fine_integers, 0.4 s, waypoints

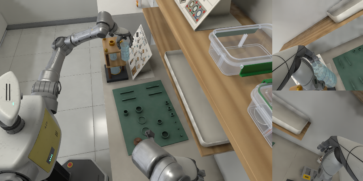R 657 -170 529, 0 0 -100, 100 0 0, 104, tips 9 -10 133, 25 112 135, 7 113 135, -11 113 131. L 450 651 422, 1 -2 -100, -91 -42 0, 52, tips 13 -16 134, 26 -84 135, 7 -85 135, -11 -46 60. Base. Camera 510 -342 1200, 1 62 -78, 100 -1 0
65734,-16973,52899,-22197,-22209,39,10370,876,-995,13308,2490,11224,13492,653,11268,13535,-1138,11307,13135,44979,65074,42208,26430,-16819,252,5201,1297,-1631,13384,2570,-8387,13528,690,-8516,13505,-1071,-4621,6020,0,0,0

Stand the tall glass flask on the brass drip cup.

65734,-16942,52902,-22199,-22207,41,10370,877,-993,13308,2491,11222,13493,655,11266,13535,-1140,11305,13136,36352,78117,48452,27553,-14865,21,3717,1297,-3430,13083,2465,-7520,13419,677,-7630,13317,-1066,-4541,6081,-11,20,0
